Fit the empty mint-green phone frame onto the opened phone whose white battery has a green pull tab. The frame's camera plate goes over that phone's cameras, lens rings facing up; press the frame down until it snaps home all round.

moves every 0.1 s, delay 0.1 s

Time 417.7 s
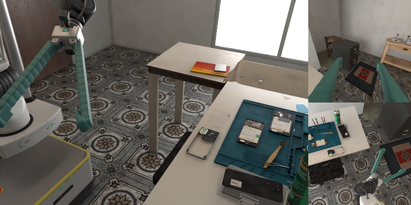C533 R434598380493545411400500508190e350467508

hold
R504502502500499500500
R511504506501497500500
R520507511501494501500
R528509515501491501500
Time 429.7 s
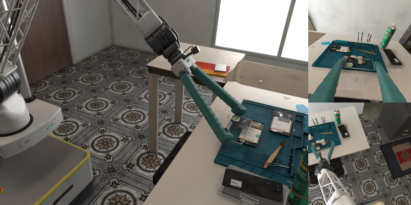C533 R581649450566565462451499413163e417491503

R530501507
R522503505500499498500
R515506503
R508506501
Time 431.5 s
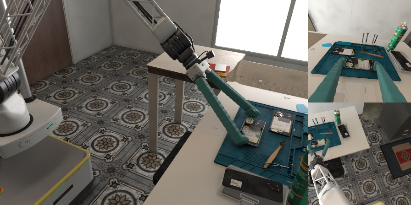C533 R593654453567564463451500413163e429499504

hold
R500502500500500501510
hold
hold
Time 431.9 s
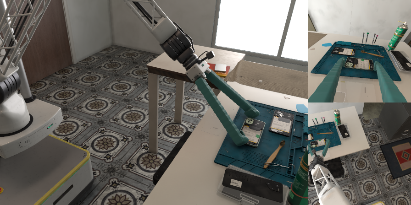C533 R593654453567565463452500412163e430499504

hold
hold
hold
hold
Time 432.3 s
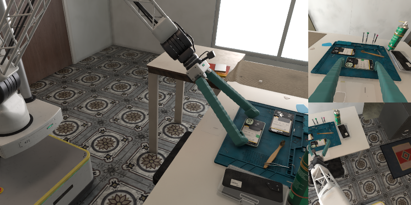C533 R593654453566565463451500413173e430499504

hold
R500495500
R501490500499500500490
R504488498499500499468
R508492496
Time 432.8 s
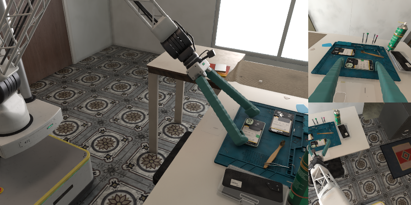C533 R593653453566565463451500413173e429498504

R510496494
R510499495
R507501496
R503502499500500500500
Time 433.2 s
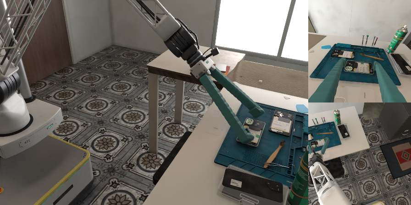C533 R597651451567565463451500413152e430499503

R500503500
R499505500
R499506500
R500508500
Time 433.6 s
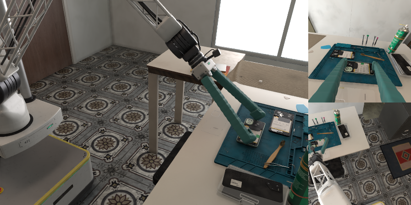C533 R598652451567565463451500413141e431500503

R500510500
R500512500
hold
hold
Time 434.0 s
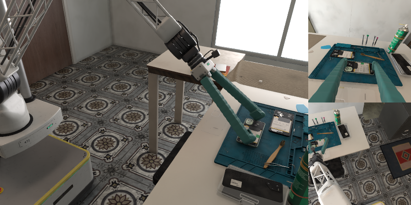C533 R598652451567564463451500413141e431500503

hold
R500504500
R500496500500500501540
R497485501500500500540
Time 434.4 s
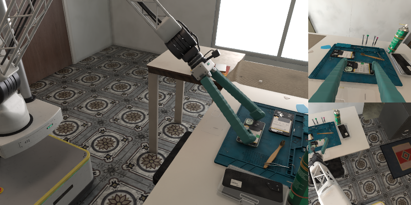C533 R598652451567565463451500413141e431500503

R494474503500500499540
R487468507500500500540
R482471510500500500540
R481472511500500500540
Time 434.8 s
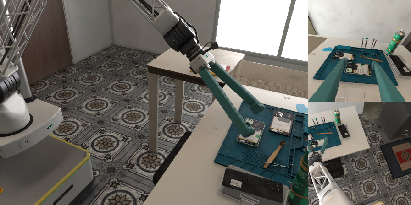C533 R595643453567565463451500413147e425496505

R483478510500500501535
R487484507
R491490504
R496495501
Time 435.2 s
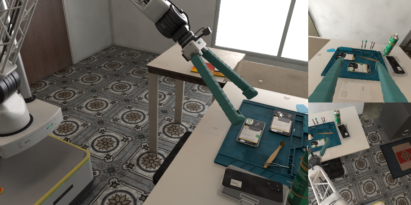C533 R588633457567565463451500413182e415489507

hold
hold
hold
hold
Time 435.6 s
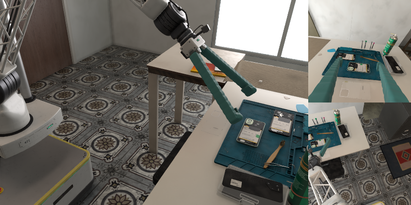C533 R587632457566565463451500413190e414488508

hold
hold
hold
hold
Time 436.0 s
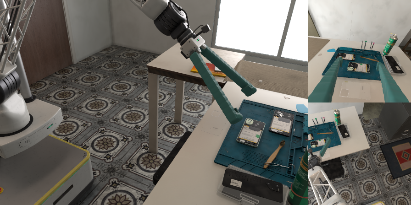C533 R587632457566565463451500413190e414488508

hold
hold
hold
